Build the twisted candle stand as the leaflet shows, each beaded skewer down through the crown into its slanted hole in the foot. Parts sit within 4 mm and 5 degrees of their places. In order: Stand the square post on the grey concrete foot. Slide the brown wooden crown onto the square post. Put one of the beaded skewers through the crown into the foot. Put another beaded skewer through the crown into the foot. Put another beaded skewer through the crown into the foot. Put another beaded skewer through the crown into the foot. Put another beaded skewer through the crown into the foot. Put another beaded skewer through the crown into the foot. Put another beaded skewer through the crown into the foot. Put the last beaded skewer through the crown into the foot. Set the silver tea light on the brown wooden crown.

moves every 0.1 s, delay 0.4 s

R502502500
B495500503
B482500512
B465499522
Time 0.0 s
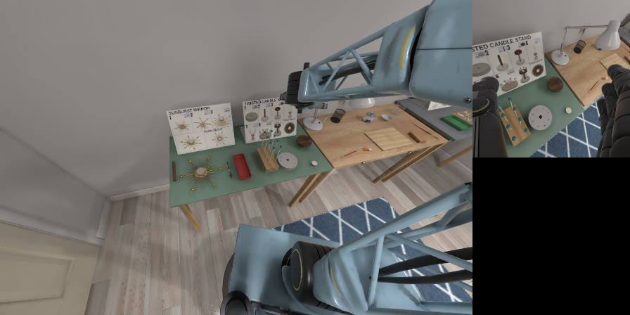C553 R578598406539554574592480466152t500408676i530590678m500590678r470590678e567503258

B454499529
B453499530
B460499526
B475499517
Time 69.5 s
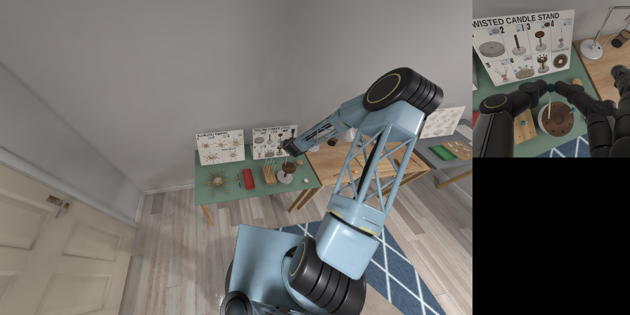C553 R598711441522569569597489481008t500483675i530595676m500514678r470597676e609562344

R511509511496502498500
R507509503
R502508498499500499500
hold
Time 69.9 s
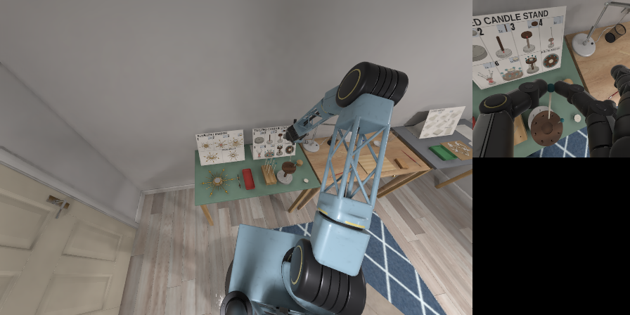C553 R606711456527577557596482478008t500483675i530595676m500514678r470597676e588562352

R501502499
hold
hold
hold
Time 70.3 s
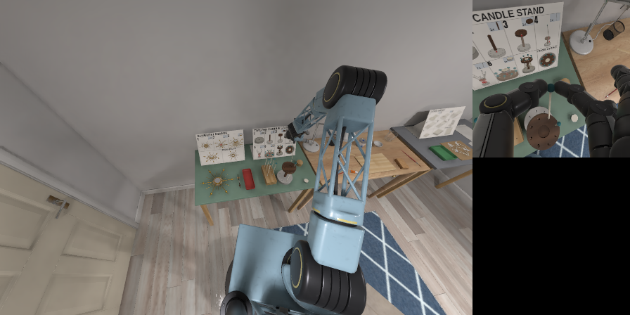C553 R608713457529578555596481478008t500483675i530595676m500514678r470597676e585564354

hold
R501502500
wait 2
R502502500
R502503500
R502504500501501501500
R502506500
R502507500502500501500
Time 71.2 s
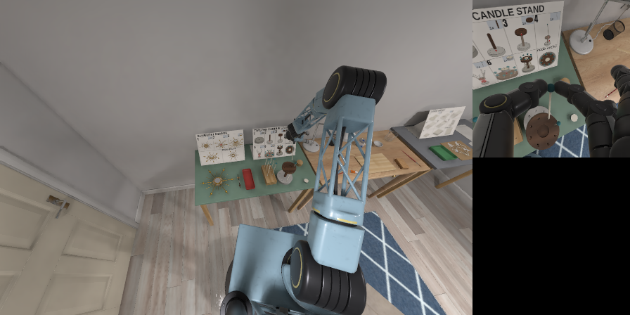C553 R608713457529578555596480478008t500483675i530595676m500514678r470597676e585564354

R502506500
R502504499
hold
R500502500
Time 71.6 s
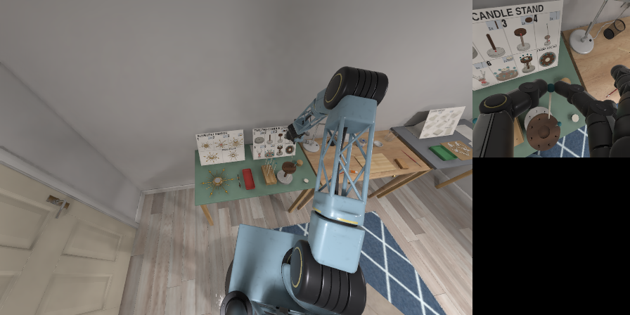C553 R609715457529578555596481477008t500483675i530595676m500514678r470597676e588566355

hold
hold
hold
R501503498
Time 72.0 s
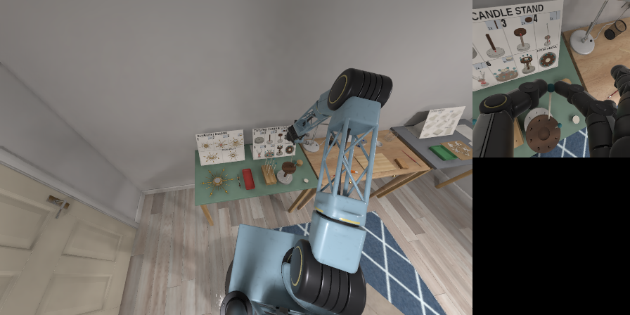C553 R609716457528578556596482477008t500483675i530595676m500514678r470597676e590566354

R500504497
R501506497
R501507497
R501509496
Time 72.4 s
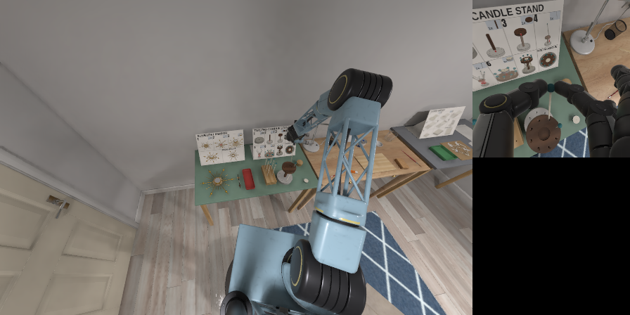C553 R609716457528578556596482477008t500483675i530595676m500514678r470597676e590566354

R502511494
R503518490
R504527487
R503534485
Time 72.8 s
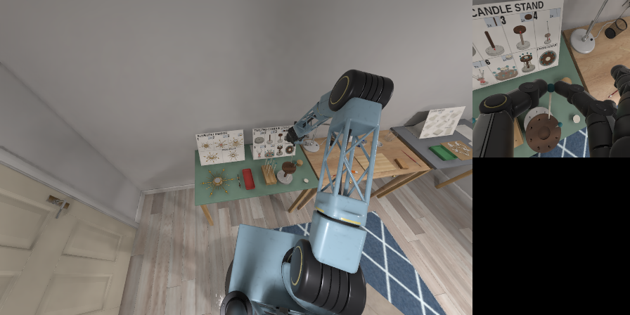C553 R609718456528578556596482477008t500483675i530595676m500514678r470597676e592568355

R505537485
R504537485500500500500
R504537484
R503537484
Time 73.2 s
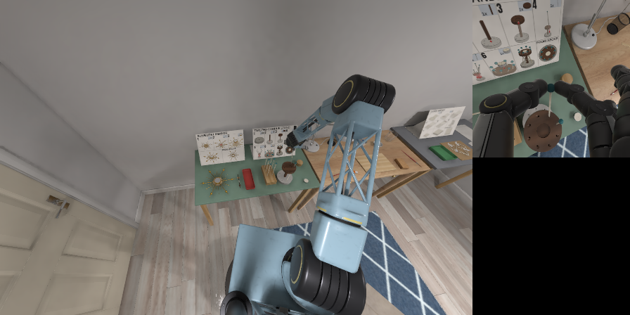C553 R610726452528578556596482477008t500483675i530595676m500514678r470597676e597571355

R504537483
R503532486
R502525489
R501515494
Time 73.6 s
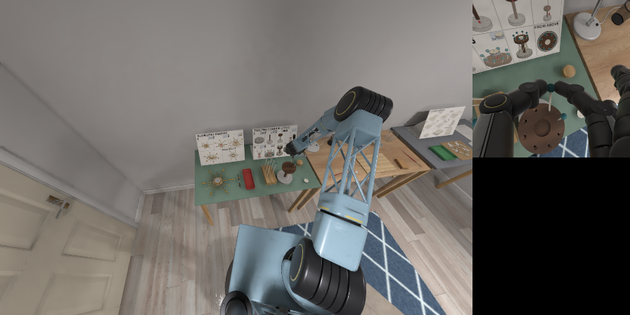C553 R612742444528578556596482477008t500483675i530595676m500514678r470597676e606585358

hold
hold
hold
hold
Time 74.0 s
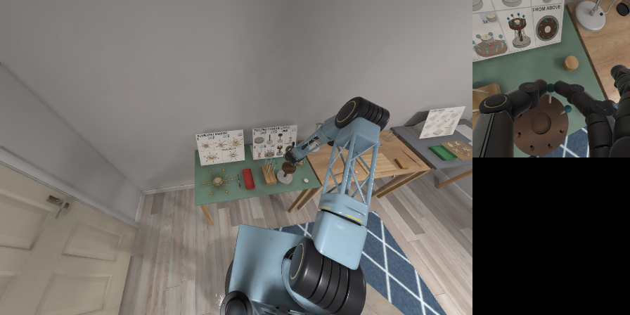C553 R612752440528578556596482477008t500483675i530595676m500514678r470597676e610592359

hold
R501503499
R501505499
R501507498
R501507498
R501507497
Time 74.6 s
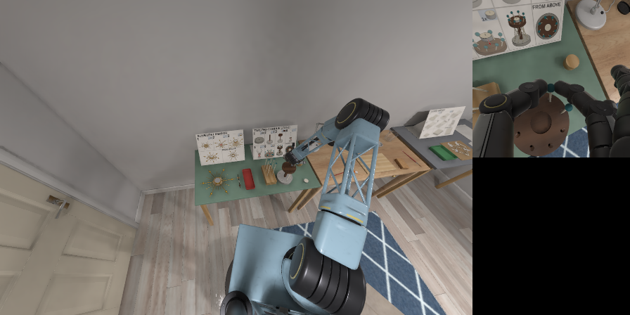C553 R612753440528578556596482477008t500483675i530595676m500514678r470597676e612593359

R501507498
R501507498
R501507498
R501506497
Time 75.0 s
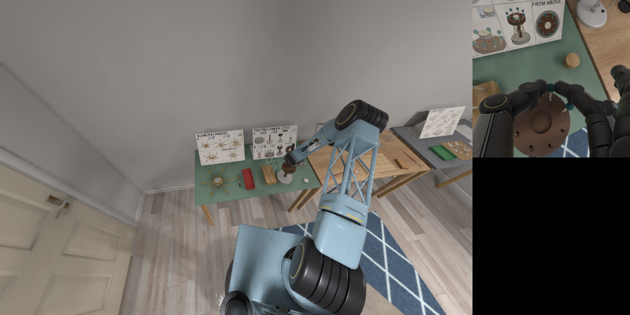C553 R613755439528578556596482477008t500483675i530595676m500514678r470597676e612595359

R501506498
R501504499
hold
hold
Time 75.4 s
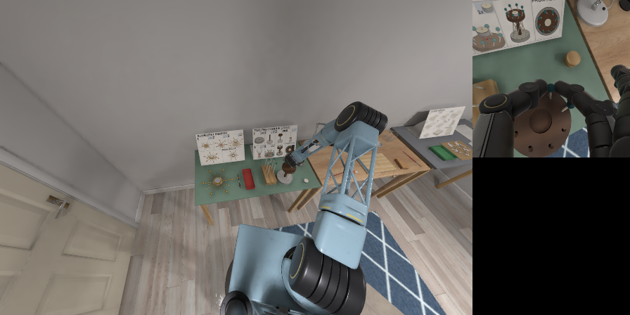C553 R613757438528578556596482477008t500483675i530595676m500514678r470597676e613597359

hold
hold
Rt500510496m500485494r500499500
Rt500503499m500495499
Rt500499500m500501500r500501500
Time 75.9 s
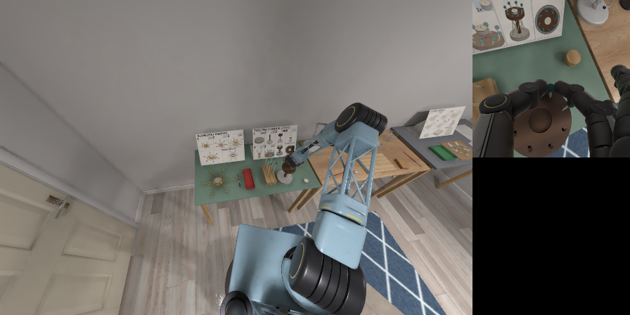C553 R613758438528578556596482477008t500483675i530595676m500514678r470597676e614598359

Rr500501500
Rt500499500m500500499
Rt500499500m500500499
Rt500497500m500502500
Rt500496500m500504500
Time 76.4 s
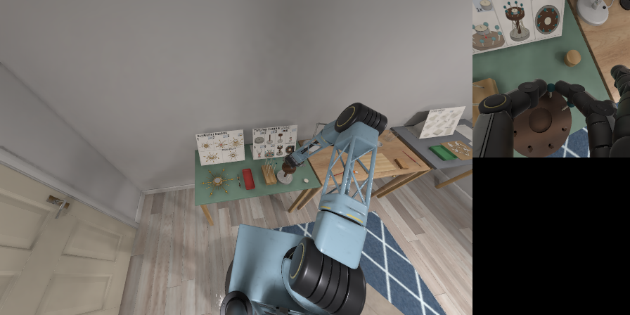C553 R613758438528578556596482477011t500481676i530595676m500515678r470598676e614598359

Rm500503500
Rt500499500i500515492m500503500r500513492
Ri500520489r500520487
Rt500499500i500523486r500520487
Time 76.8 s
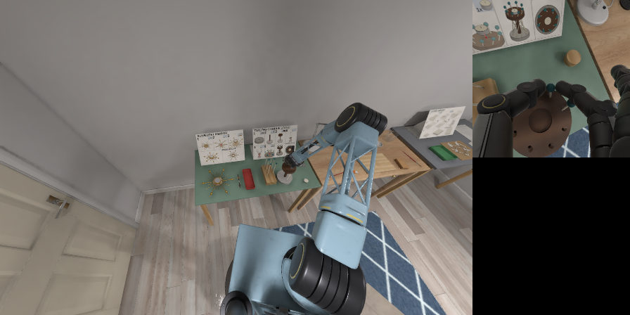C553 R613758438528578556596482477016t500479676i530595676m500518678r470598676e614598359

Ri500515489m500501500r500514489
Ri500510492r500508493
Ri500506495r500504496
Rr500505496
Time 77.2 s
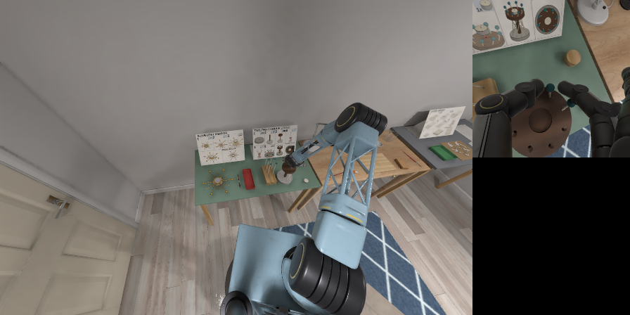C553 R613758438528578556596482477020t500477676i530610668m500520678r470612667e614598359

R500500501i500501499r500508493
R500496502r500505496
R498490504
R496484506501500500500i500502498
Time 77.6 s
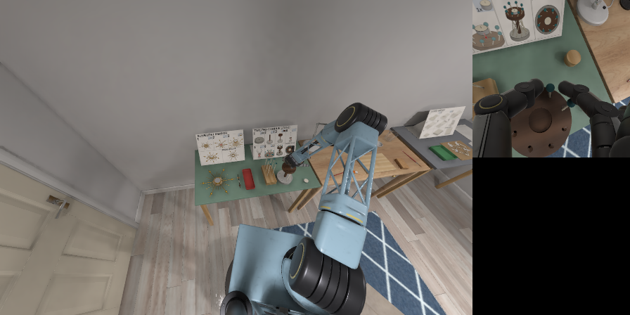C553 R613758438528578556596482477021t500476676i530624658m500521678r470619662e614598359

R488481504503500501500t500498500m500502500
R479482499505499501500
R468486492508499502500
R457491485511498502500
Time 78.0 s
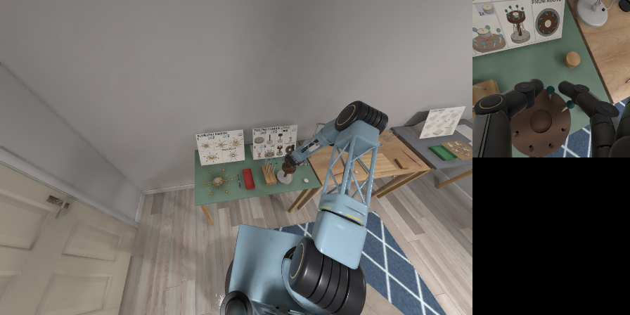C553 R612754439528577557596482477021t500476676i530623659m500521678r470624657e612594359

R450495481514498503500
R448496480515498503500
R449497479515499503500
R450498480514498503500
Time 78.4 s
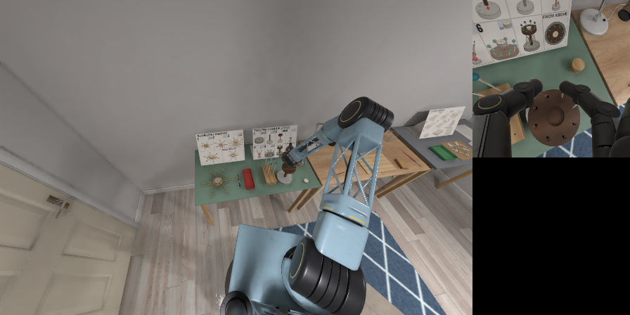C553 R600747436526572564596487477025t500475676i530623659m500523678r470624657e614592358

R456500483513498503500
R466504487510499502500
R478508490507499502500
R489509496
